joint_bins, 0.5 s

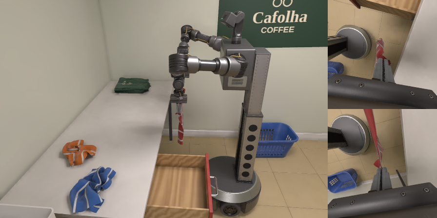R joints 109 29 -123 126 -61 -1 -88, 423 -218 1006, 1 0 -100, 100 1 1, 2. L joints 105 30 -122 126 -63 -4 91, 420 222 986, 1 0 -100, 100 0 1, 3. Torso joints 824. Base. Camera 299 1600 1723, 14 -88 -46, -99 -14 -4

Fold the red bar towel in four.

113 121 121 92 139 118 102 1 115 122 121 98 139 116 105 0 128 128 128 128
